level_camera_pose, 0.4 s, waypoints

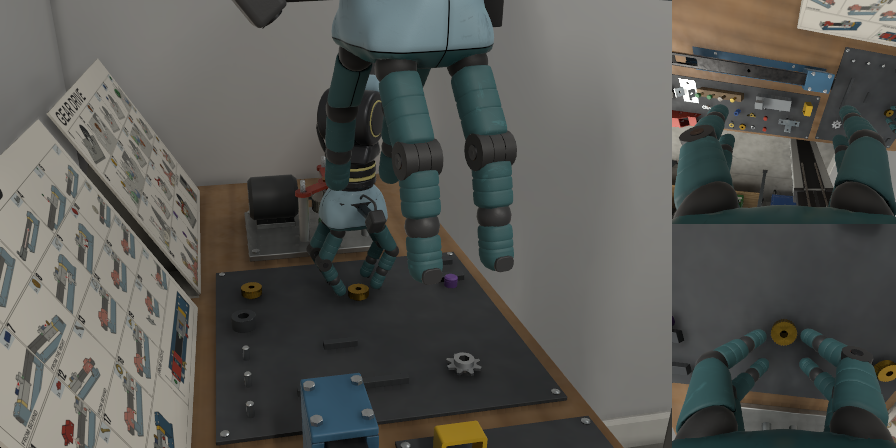R 17 409 779, 0 100 0, -94 0 -33, 35, tips 18 -26 131, 19 25 131, -19 26 131, -19 -25 131. L 36 130 337, 0 100 0, -31 0 95, 112, tips 19 66 131, 19 -66 131, -19 -66 131, -19 66 131. Base. Camera 1286, -1 39 92, 100 2 0
R504602445500600500406500467035t500500500i500500500m500500500r500500500 L509533334500600500469500595112t500500500i500500500m500500500r500500500 B500500500

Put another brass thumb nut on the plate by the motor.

R504604445500600500406500466035t500500501
